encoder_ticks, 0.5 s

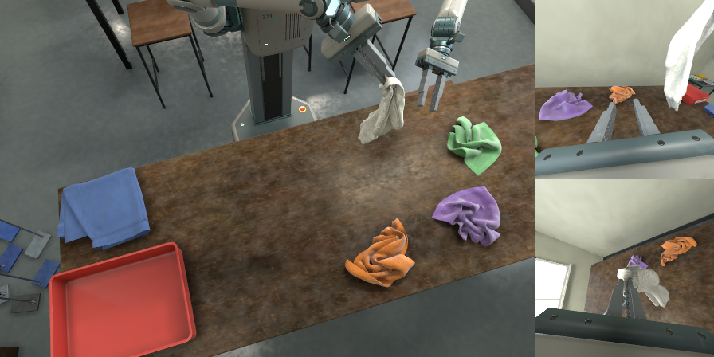R joints 143 13 -114 72 -39 49 69, 681 97 573, 47 60 -64, -9 -70 -71, 7. L joints 127 83 -120 125 -104 24 -132, 629 340 294, 80 -50 -34, -36 -85 40, 40. Torso joints 713. Base. Camera 1141 -300 1238, -40 7 -91, 27 96 -4
3679,2194,748,2865,1604,2610,2831,7,3494,2992,679,3469,862,2325,541,40,713,0,0,2048

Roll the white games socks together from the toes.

3702,2180,712,2837,1654,2561,3026,7,3494,2992,679,3469,863,2325,541,40,713,0,0,2048
